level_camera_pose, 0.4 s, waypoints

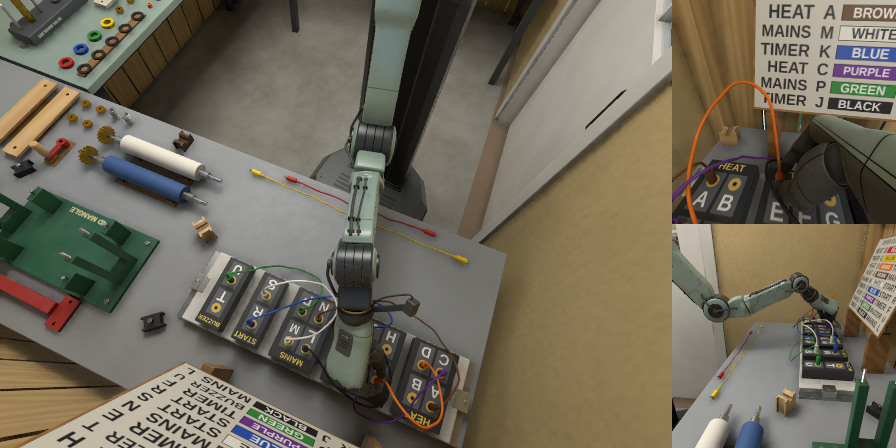R 98 747 -3, 45 84 -28, -54 1 -84, 1, tips 18 41 149, 22 69 151, 8 54 76, -14 52 67. Base. Camera 852, 2 91 41, 100 -2 0
R525687249545584472446501416001t500500500i500500500m500500500r500500500 B500500500

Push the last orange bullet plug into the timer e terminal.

R525687249545584472446501416000t502509498i501489496r500500501
